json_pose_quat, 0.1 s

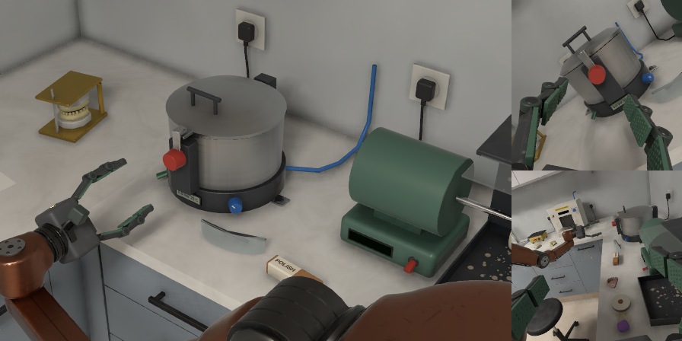R 515 -9 362, -12 97 -19, 99 12 -2, 138. L 401 844 136, 100 0 0, 0 -61 -79, 85. Camera -492 -72 1036, 67 48 -56, 59 -81 1
{"right": {"position": [0.515, -0.009, 0.362], "rotation": [0.483, -0.516, -0.573, -0.416], "gripper": 0.138}, "left": {"position": [0.401, 0.844, 0.136], "rotation": [0.312, -0.636, 0.311, -0.634], "gripper": 0.085}}

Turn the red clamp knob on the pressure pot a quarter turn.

{"done": true}
